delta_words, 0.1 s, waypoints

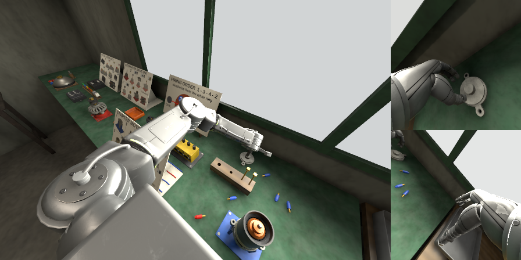R 532 391 -4, 0 100 0, 49 0 87, 81, tips 13 -10 103, 20 89 105, 6 89 105, -8 34 55, -18 33 50. L 292 587 426, 0 100 0, -49 0 -87, 40, tips 12 -13 104, 20 -65 105, 5 -65 106, -9 -34 56, -17 -33 50. Base. Camera 663, 0 70 71, 100 0 0

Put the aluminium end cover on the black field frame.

R right 0t499500500i499499500m500500500l500500499 L right 7 down 40 near 2 tipaway 0 open 1t500500500i500500500l500500500 B501501500
